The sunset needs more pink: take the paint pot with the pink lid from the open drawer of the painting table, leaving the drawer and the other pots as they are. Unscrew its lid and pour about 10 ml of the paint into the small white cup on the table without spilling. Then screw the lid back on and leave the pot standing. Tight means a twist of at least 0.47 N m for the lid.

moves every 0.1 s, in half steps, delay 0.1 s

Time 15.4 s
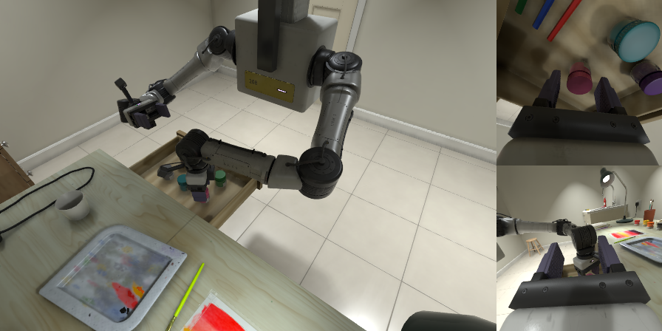C544 R435601403572471437434500425058e402643509 L464655378499600500502500600054e542611355

L500500500500500500460
L502500499500500500460
hold
L500500500
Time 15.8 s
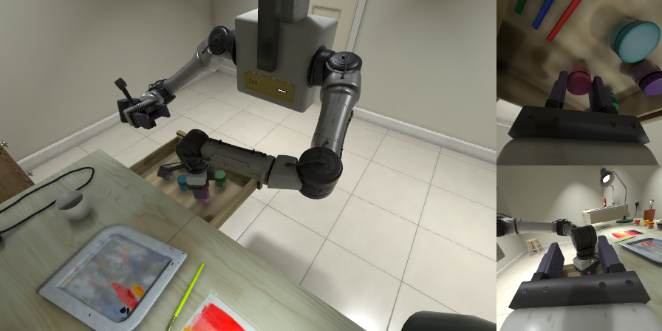C544 R435601403572471437434500425058e402643509 L464656378499600500502500600038e542611355

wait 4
L500478500
Re509512496 L500452500
L499420498500498497500
L499400498
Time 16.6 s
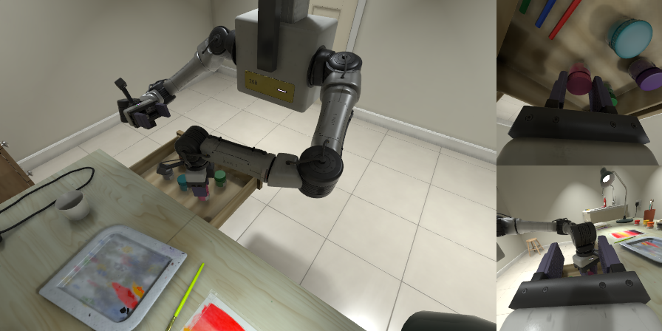C544 R435601403572471437434500425058e402643509 L464651378499600500502500600038e542609354

L499384498500494500500e493430490
R502500499 L498382501500492500500e497408490
R510494490500498500500 L500380500500492500500e494408495
R520486477499494498500e504504465 L500380500500492500500e494406499
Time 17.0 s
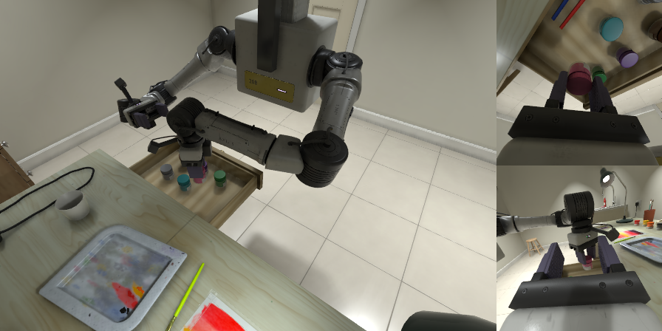C544 R435601403572471437434500425058e403644508 L463629378500600500499500600038e540595352

R532476463499492498500e502502443 L499380498500492500500e498404504
R542470453500490500500e498496431 L499382498500490500500e497406510
R546466448500490500500 L500384500500492500500e501404514
R543468450502490499500 L500392500500492500500e500414517
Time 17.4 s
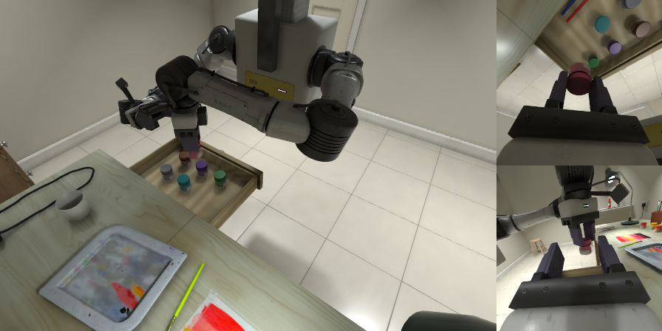C544 R441597396575470441438500422058e403644498 L463604378500600500492500600038e539575353

R536476461502490499500 L500414500e499438516
R527482472 L500444500e500456513
R513492488500498500500 L500472500e499472508
R505496496 L500490500
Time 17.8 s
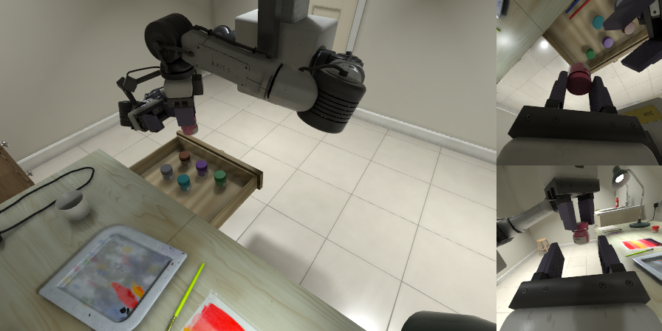C544 R449592388579470446443501418058e404641486 L463586378500600500489500599038e539561356

hold
hold
L500500500
hold
hold
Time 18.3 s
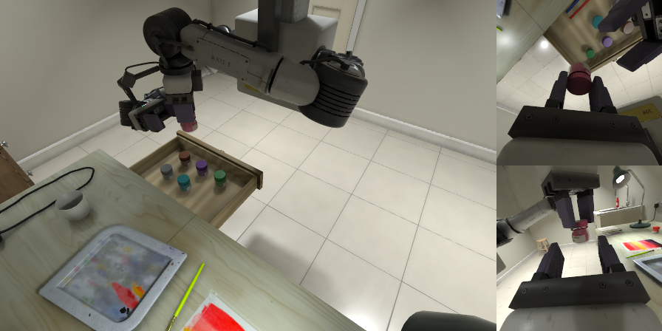C544 R450591387579470446443500418058e404641485 L463585378500600500489500599038e540560357

R511502492
R527502482500498500500
R543500470
R554498462498498501500
R559500458
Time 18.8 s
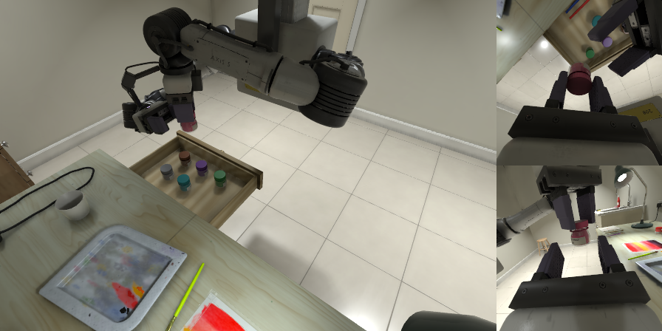C544 R454592384579470446444500417058e405641481 L463585378500600500489500599038e539560357

R556500461
R544500469
R533500478500502500460
R518502487501502502460
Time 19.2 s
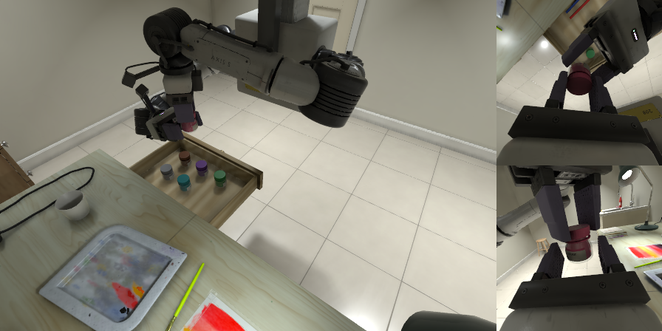C544 R466591376580470447445499417058e409641472 L464585378500600500489500599038e539560357

R506500495500500500460
hold
R500500500500500500460
R500500500500500500460
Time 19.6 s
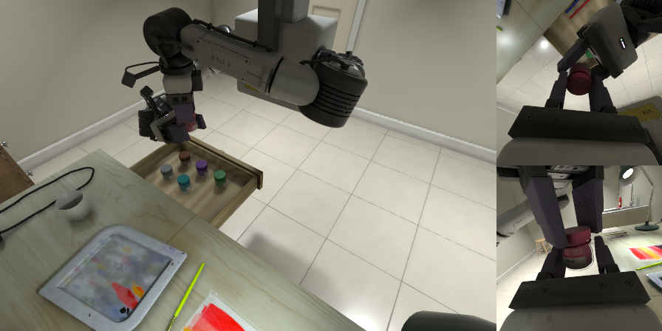C544 R468592375579470447444499417044e410641470 L463585378500600500489500599038e539560357

R500500500500500500490
R500500500500500500490
R500500500500500500490
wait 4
L500500500500482500500
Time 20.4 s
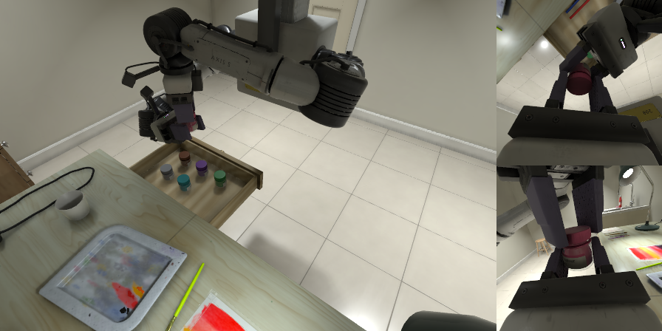C544 R468592375579470447444499417039e410641470 L463585378500600500489500599038e540560357

L500500500500462500500
L499500498500436500500
L499498498500412500500e505482504
L500498500500394500500
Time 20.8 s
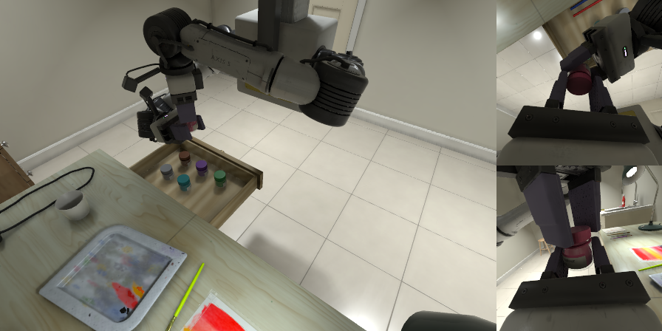C544 R468592375581470449446500416039e411641469 L463585378500600500461500592038e540559357

L500498500500386500500e508474507
L500500500500384500500
L498498501500384500500e506474508
L498498501500384500500
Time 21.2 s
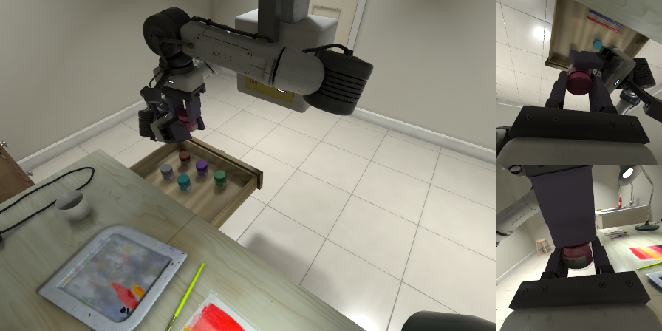C544 R468592375579470447444500417039e410641470 L464585378500600500407500536038e541555358

L498498501500386500500e507472510
L500500500500386500500
L500498500500386500500
L500498500500384500500e507474510
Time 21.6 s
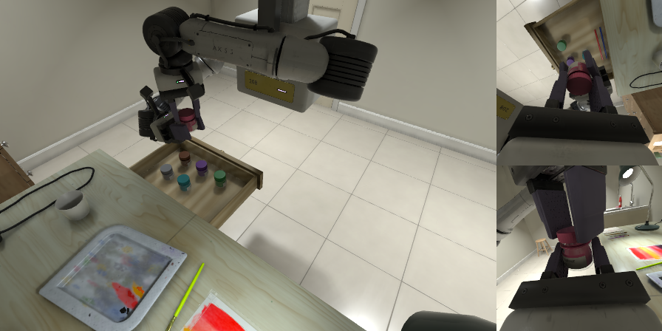C544 R468592375579470447444500417039e410641470 L464585378501600500410501457038e542549360

L498498501498384501500
L498498501498384501500e506470515
L498500501501384502500
L500498500501384502500e506468515
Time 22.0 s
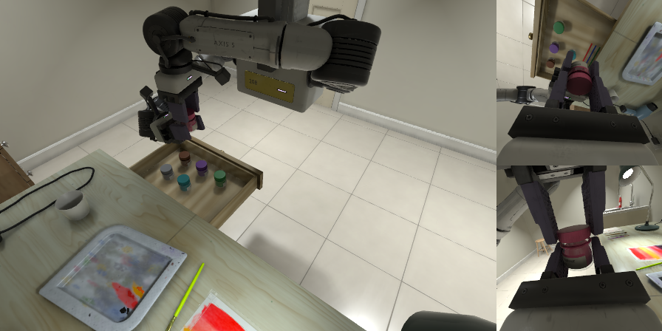C544 R468592375579470447444499417039e411641470 L464585378501600500470500405038e543544362

L500498500500384500500
L497498500498386501500e503466520
L497500500498386501500
L498498501500384500500e502466523
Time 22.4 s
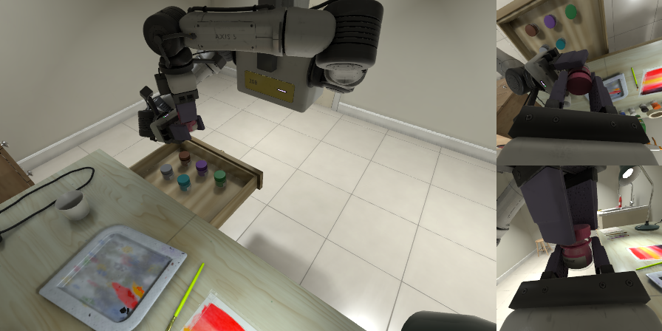C544 R468592375579470447444500417039e410641470 L464585378501600500549500413038e544538365

L500498500500384500500
L499498498498384501500e503464528
L499498498498386501500
L500498500498384501500e500464533
